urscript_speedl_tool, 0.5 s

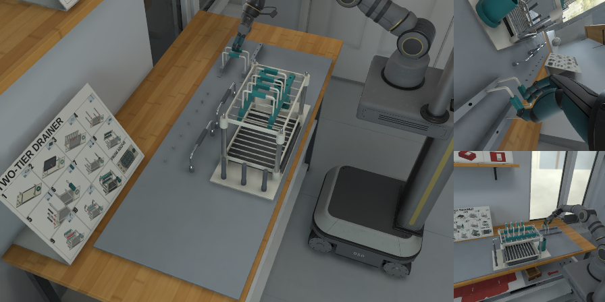R 40 1022 1466, -32 94 12, -37 0 -93, 21, tips 13 22 105, 20 56 105, 6 56 105. Base. Camera 1141, 0 74 67, 100 0 0

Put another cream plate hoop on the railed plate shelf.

speedl(in_tool([0.007, 0.000, 0.017, 0.00, 0.00, 0.00]), a=5)
rq_move(193)
set_thumb([0.000, 0.004, 0.000])
set_index([0.000, -0.002, 0.000])
set_middle([0.000, -0.003, 0.000])
set_base([0.000, 0.000, 0.000])
